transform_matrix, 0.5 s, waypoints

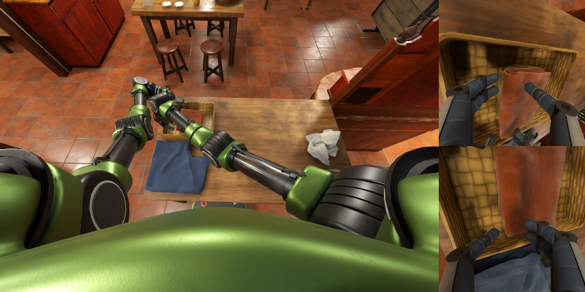R 539 251 875, 5 -32 -95, -5 -95 31, 42, tips 0 -30 146, 12 29 147, -12 29 146. L 678 244 876, -2 -46 -89, -3 -89 46, 42, tips 0 30 145, 12 -30 147, -12 -29 147. Base. Head 0 66. Camera 95 3 1610, 41 0 -91, 0 -100 0
right matrix: 0.997 -0.053 0.051 0.539 -0.034 -0.948 -0.315 0.251 0.065 0.313 -0.948 0.875; gripper: 0.042; thumb: 0.000 -0.030 0.146; index: 0.012 0.029 0.147; middle: -0.012 0.029 0.146
left matrix: 0.999 -0.029 -0.022 0.678 -0.036 -0.889 -0.457 0.244 -0.006 0.457 -0.889 0.876; gripper: 0.042; thumb: 0.000 0.030 0.145; index: 0.012 -0.030 0.147; middle: -0.012 -0.029 0.147
base: 0.000 0.000 0.000
head: 0.000 1.149

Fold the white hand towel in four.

right matrix: 0.997 -0.055 0.059 0.538 -0.034 -0.950 -0.309 0.253 0.073 0.306 -0.949 1.005
left matrix: 0.999 -0.029 -0.022 0.677 -0.036 -0.889 -0.457 0.247 -0.007 0.458 -0.889 1.005; index: 0.012 -0.029 0.147
head: 0.002 1.149
